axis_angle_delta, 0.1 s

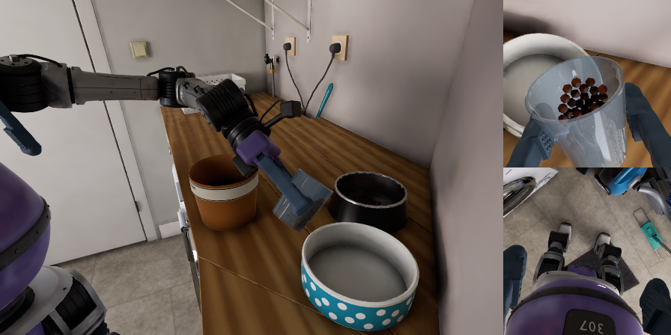R 371 64 276, 0 0 -100, 0 -100 0, 100. L 665 319 153, 79 -21 -58, 17 -83 53, 56. Camera 791 -14 398, -48 75 -46, 86 51 -6

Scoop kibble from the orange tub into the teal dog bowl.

right position: 0.0 0.0 0.0; rotation: 0.28 0.90 0.34 0.1
left position: 4.6 -1.9 -1.3; rotation: -0.67 -0.19 -0.72 10.1; gripper: 5.0
